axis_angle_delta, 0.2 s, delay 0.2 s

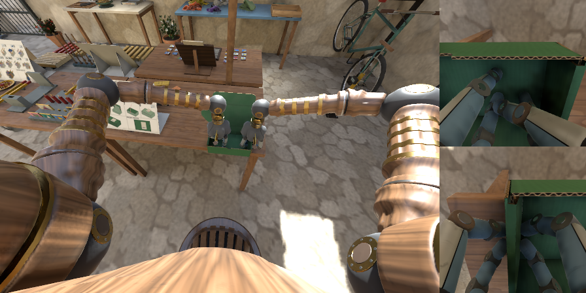R 633 -119 827, 7 1 -100, 72 69 5, 26, tips 0 -21 171, 25 3 172, 3 24 173, -18 -1 171. L 624 60 831, 3 -4 -100, -68 73 -5, 0, tips 0 -28 160, 32 -4 190, -1 -37 191, -32 -4 190. Base. Camera 107 7 1542, 56 6 -83, 10 -99 0

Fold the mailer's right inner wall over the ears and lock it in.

right position: -0.1 -0.3 -0.1; rotation: -1.00 0.06 -0.01 0.6; gripper: 0.6; thumb: 0.0 0.2 -0.1; index: -1.3 -0.3 -0.6; middle: -0.3 -1.3 -0.7; ring: 0.8 0.1 -0.5
left position: -0.5 0.3 -1.3; rotation: -0.11 0.95 0.28 2.0; thumb: 0.0 -0.1 -0.1; index: 0.0 0.2 0.0; middle: 0.0 0.4 -0.1; ring: -0.3 1.5 0.0
